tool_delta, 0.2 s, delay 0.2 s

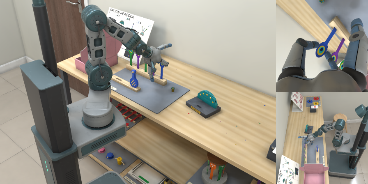R 128 826 1512, 51 67 55, -73 0 68, 31, tips 0 -25 157, 111 0 148, 0 25 157, -111 0 148. Base. Camera 973, 0 56 83, 100 1 0

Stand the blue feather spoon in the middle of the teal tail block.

R455476457502500501485t500504498i489500506m500493497r511500506 B500500500
